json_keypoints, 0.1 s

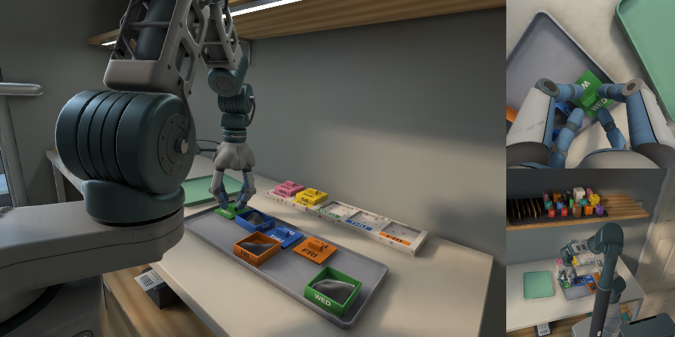R 528 117 821, 0 0 -100, 100 4 0, 37, tips 0 -29 157, 29 0 157, 0 28 157, -28 0 157. Base. Camera 94 -367 1102, 69 66 -28, 70 -71 5
{"arm": {"points": [527.8, 117.4, 941.3, 498.8, 115.9, 821.4, 556.2, 118.3, 821.2], "thumb": [0.0, -28.6, 157.2], "index": [29.0, 0.0, 157.5], "middle": [0.0, 27.8, 157.3], "ring": [-28.3, 0.0, 157.2]}, "base": [0.0, 0.0, 0.000]}

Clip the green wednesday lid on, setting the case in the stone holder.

{"arm": {"points": [527.5, 117.4, 931.6, 498.4, 116.1, 811.6, 556.3, 118.5, 811.6], "thumb": [0.0, -28.8, 157.3], "index": [28.9, 0.0, 157.5], "middle": [0.0, 28.2, 157.4], "ring": [-28.6, 0.0, 157.3]}}
